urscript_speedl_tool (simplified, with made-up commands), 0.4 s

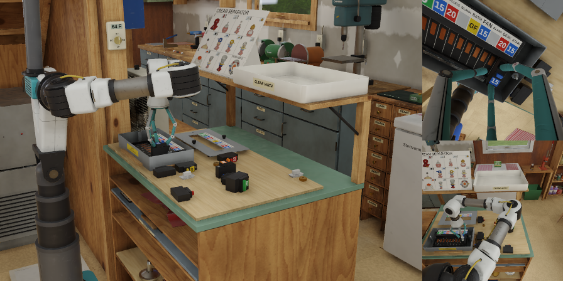R -211 594 1884, -1 100 0, 47 1 -88, 38, tips 0 -20 197, 26 10 199, -26 10 199. Base. Camera 1558, 0 30 95, 100 1 0

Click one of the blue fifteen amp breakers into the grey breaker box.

speedl(in_tool([0.000, 0.001, 0.040, 0.00, 0.00, 0.00]), a=5)
rq_move(222)
set_thumb([0.000, 0.000, 0.000])
set_index([0.000, 0.000, 0.000])
set_middle([0.000, 0.000, 0.000])
set_base([0.000, 0.000, 0.000])
